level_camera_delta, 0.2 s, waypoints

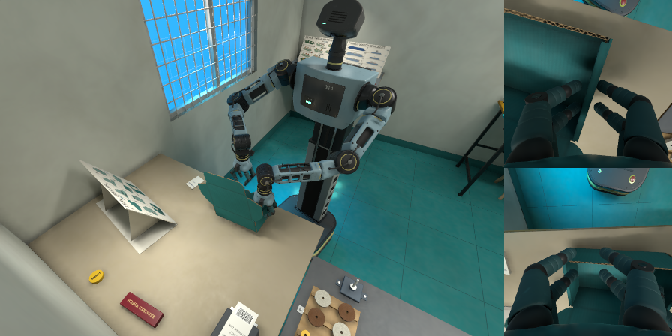R -44 788 800, -1 100 0, 84 1 -54, 31, tips 19 -24 131, 19 24 131, -19 24 130, -19 -24 131. L 50 818 626, 0 100 -1, 95 0 -31, 19, tips 18 19 128, 19 -16 128, -19 -18 128, -19 17 128. Base. Camera 1711, 0 67 75, 100 0 0

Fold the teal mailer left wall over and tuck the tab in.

R500500500500500500499t500501500i500500500m500500500r500500500 L504497498501451500519t500509502i500490503m500491503r500510503 B500500500
